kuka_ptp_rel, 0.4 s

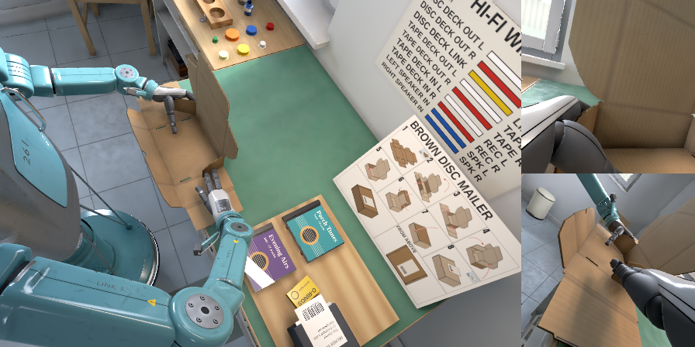R joints 75 43 -120 82 -14 20 72, 439 -163 779, 5 19 -98, 24 95 19, 29, tips 56 104 74, 26 143 97, 4 154 102. L joints 7 14 -9 75 99 -36 -33, 486 125 798, 17 -86 -49, -97 -7 -21, 96, tips 25 13 123, 22 -107 124, 4 -107 126. Torso joints 348. Base. Camera 289 -439 1660, 32 32 -89, 87 -47 14

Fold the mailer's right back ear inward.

R: PTP_REL {A1 -2.11, A2 -1.65, A3 0.87, A4 9.50, A5 3.48, A6 -18.96, A7 3.42}
R: GRIP(29.9)
R: SET_middle({middle_x 1.2, middle_y 0.6, middle_z -0.5})
L: PTP_REL {A1 -0.08, A2 0.01, A3 -0.06, A4 0.18, A5 -0.10, A6 0.10, A7 0.10}
L: SET_index({index_x 0.3, index_y 1.1, index_z 0.9})
